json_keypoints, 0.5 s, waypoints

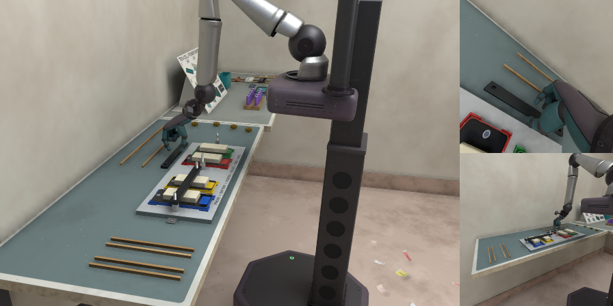R 492 88 30, -1 0 -100, 99 13 -1, 18, tips 15 24 124, 15 70 125, 6 44 74, -10 40 66, -22 39 59. Base. Camera -136 1280 573, 30 -87 -39, -94 -33 1
{"arm": {"points": [492.8, 87.8, 149.8, 473.3, 85.4, 29.9, 510.6, 90.4, 29.6], "thumb": [14.8, 24.0, 124.2], "index": [15.0, 69.8, 125.2], "middle": [6.2, 43.5, 74.1], "ring": [-9.7, 40.5, 65.9], "little": [-21.6, 39.2, 59.4]}, "base": [0.0, 0.0, 0.000]}

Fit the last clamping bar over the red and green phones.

{"arm": {"points": [492.5, 89.1, 132.9, 473.5, 86.8, 12.9, 510.8, 91.7, 12.8], "thumb": [14.7, 24.1, 124.4], "index": [14.7, 70.1, 125.2], "middle": [6.4, 43.5, 74.0], "ring": [-9.7, 40.7, 65.8], "little": [-21.4, 39.2, 59.5]}, "base": [0.0, -0.1, 0.000]}
